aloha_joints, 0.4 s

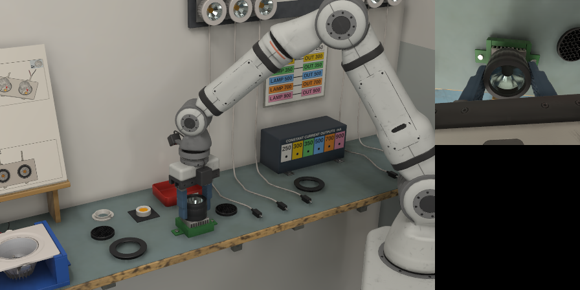R joints -3 25 108 0 47 -143, 560 28 52, 0 0 -100, -57 -82 0, 57. Torso joints 432. Camera 183 1211 724, 24 -89 -38, -96 -27 0
[-0.054, 0.436, 1.882, 0.004, 0.821, -2.488, 0.52, 0.432]

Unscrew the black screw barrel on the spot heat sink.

[-0.054, 0.437, 1.881, 0.004, 0.821, -2.488, 0.66, 0.432]
